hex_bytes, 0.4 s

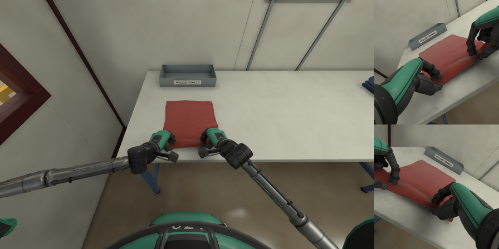R 79 516 322, -26 94 23, -9 -26 96, 10, tips 15 34 124, 24 58 126, 7 59 126, -10 40 66, -21 39 60. L -68 517 310, 26 94 23, -11 26 -96, 10, tips 15 -33 125, 23 -58 125, 6 -58 125, -10 -40 66, -21 -39 59. Base. Head 0 46. Camera 1340, 0 77 64, 100 0 0

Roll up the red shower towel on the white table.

7FD82980F7F58007FCFFF8007E48078077A67FE80282480B8008008008008008007FA7E5806800800800FF28027B27FE80285780480184D803800800800800800800800800800800800
